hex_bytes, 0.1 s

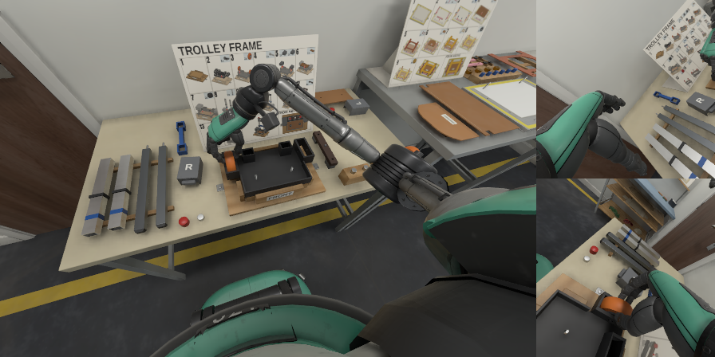R -90 385 325, 0 100 0, -96 0 -28, 18, tips 15 30 124, 24 63 125, 7 64 125, -10 42 56, -22 42 51. L -432 181 203, 4 97 25, -14 26 -96, 96, tips 15 12 123, 21 -106 124, 4 -106 125, -13 -107 122, -28 -104 102. Base. Head -17 47. Camera 1243, 4 83 55, 100 -5 0

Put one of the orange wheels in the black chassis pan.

7F57FA812800800800F7F800800800800800800800800800800800800800800800800800800800800800000800800800800800800800800800800800800800800800800800800800800
